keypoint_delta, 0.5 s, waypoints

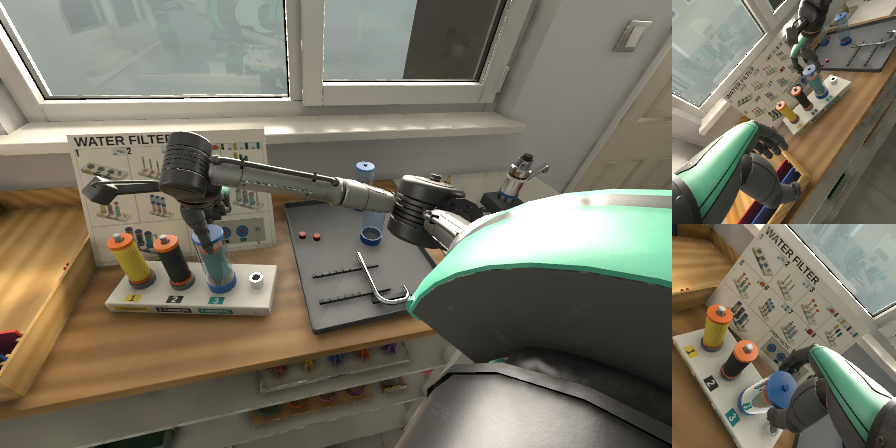R -222 369 395, 1 100 0, -38 1 92, 53, tips 14 13 124, 24 81 126, 6 81 125, -10 41 58, -22 41 53. L -438 281 130, 1 100 0, -16 0 -99, 50, tips 15 -14 124, 21 -79 125, 4 -79 125, -12 -80 122, -27 -82 109. Base. Head -45 37. Camera 542, 3 64 77, 100 -5 0

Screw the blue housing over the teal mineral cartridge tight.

R501499500551499555448500448t500496500i500503500m500504500r500499504l500500503 L502499500498500496500500505t500500500i500500500m500499500l500499500 B500500500
